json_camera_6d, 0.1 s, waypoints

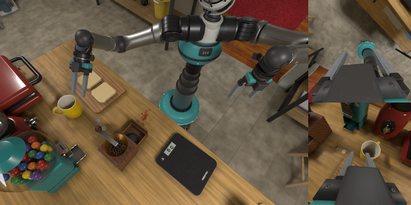R -331 -42 720, -24 93 29, -95 -28 12, 36. L 372 -28 705, -3 49 87, -100 2 -5, 80. Camera 746, 3 -49 -87
{"right": {"position": [-0.331, -0.042, 0.720], "rotation": [-0.192, 0.247, -0.950, -0.952, -0.282, 0.120], "gripper": 0.036}, "left": {"position": [0.372, -0.028, 0.705], "rotation": [0.039, 0.870, -0.491, -0.999, 0.017, -0.050], "gripper": 0.080}}

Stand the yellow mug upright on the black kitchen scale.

{"right": {"position": [-0.345, -0.046, 0.720], "rotation": [-0.187, 0.252, -0.950, -0.952, -0.285, 0.112], "gripper": 0.036}, "left": {"position": [0.372, -0.029, 0.705], "rotation": [0.039, 0.870, -0.491, -0.999, 0.017, -0.049], "gripper": 0.080}}
